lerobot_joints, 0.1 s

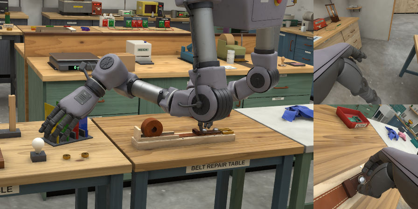R joints -9 4 81 -34 -75 100, 323 -410 67, -1 0 -100, 1 -100 0, 31, tips 15 24 124, 23 70 125, 5 69 125, -11 40 65, -27 38 59. L joints -23 6 119 -38 -80 115, 328 412 247, 48 9 -87, 17 -98 0, 96, tips 15 12 123, 26 -105 124, 5 -106 125, -16 -106 122, -40 -102 103. Torso joints 723. Base. Camera -664 1326 682, 56 -79 -26, -80 -59 6
{"right_j1.pos": -9.3, "right_j2.pos": 4.5, "right_j3.pos": 80.7, "right_j4.pos": -33.9, "right_j5.pos": -75.1, "right_j6.pos": 100.3, "right_grip.pos": 32, "right_thumb_x.pos": 15.1, "right_thumb_y.pos": 23.8, "right_thumb_z.pos": 124.5, "right_index_x.pos": 22.5, "right_index_y.pos": 69.5, "right_index_z.pos": 125.0, "right_middle_x.pos": 5.0, "right_middle_y.pos": 69.4, "right_middle_z.pos": 124.9, "right_ring_x.pos": -11.3, "right_ring_y.pos": 40.1, "right_ring_z.pos": 65.2, "right_little_x.pos": -27.1, "right_little_y.pos": 37.7, "right_little_z.pos": 58.7, "left_j1.pos": -23.4, "left_j2.pos": 5.6, "left_j3.pos": 118.9, "left_j4.pos": -38.1, "left_j5.pos": -79.7, "left_j6.pos": 114.5, "left_grip.pos": 100, "left_thumb_x.pos": 15.0, "left_thumb_y.pos": 12.0, "left_thumb_z.pos": 123.1, "left_index_x.pos": 25.9, "left_index_y.pos": -105.4, "left_index_z.pos": 124.4, "left_middle_x.pos": 5.0, "left_middle_y.pos": -106.2, "left_middle_z.pos": 125.3, "left_ring_x.pos": -16.1, "left_ring_y.pos": -106.4, "left_ring_z.pos": 121.7, "left_little_x.pos": -39.7, "left_little_y.pos": -102.0, "left_little_z.pos": 103.2, "t1.pos": 722.6, "forward.pos": 0.0, "left.pos": 0.0, "turn_left.pos": 0.0}

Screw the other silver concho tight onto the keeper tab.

{"right_j1.pos": -17.4, "right_j2.pos": 8.0, "right_j3.pos": 86.9, "right_j4.pos": -31.0, "right_j5.pos": -55.8, "right_j6.pos": 78.6, "right_grip.pos": 32, "right_thumb_x.pos": 15.2, "right_thumb_y.pos": 24.4, "right_thumb_z.pos": 124.5, "right_index_x.pos": 22.5, "right_index_y.pos": 69.3, "right_index_z.pos": 124.9, "right_middle_x.pos": 5.0, "right_middle_y.pos": 69.8, "right_middle_z.pos": 124.9, "right_ring_x.pos": -11.4, "right_ring_y.pos": 40.0, "right_ring_z.pos": 65.7, "right_little_x.pos": -27.4, "right_little_y.pos": 37.8, "right_little_z.pos": 58.7, "left_j1.pos": -23.3, "left_j2.pos": 5.6, "left_j3.pos": 118.9, "left_j4.pos": -38.1, "left_j5.pos": -79.6, "left_j6.pos": 114.6, "left_grip.pos": 100, "left_thumb_x.pos": 15.0, "left_thumb_y.pos": 11.9, "left_thumb_z.pos": 123.1, "left_index_x.pos": 25.9, "left_index_y.pos": -105.4, "left_index_z.pos": 124.4, "left_middle_x.pos": 5.0, "left_middle_y.pos": -106.2, "left_middle_z.pos": 125.3, "left_ring_x.pos": -16.1, "left_ring_y.pos": -106.4, "left_ring_z.pos": 121.7, "left_little_x.pos": -39.7, "left_little_y.pos": -102.0, "left_little_z.pos": 103.2, "t1.pos": 722.6, "forward.pos": 0.0, "left.pos": 0.0, "turn_left.pos": 0.0}
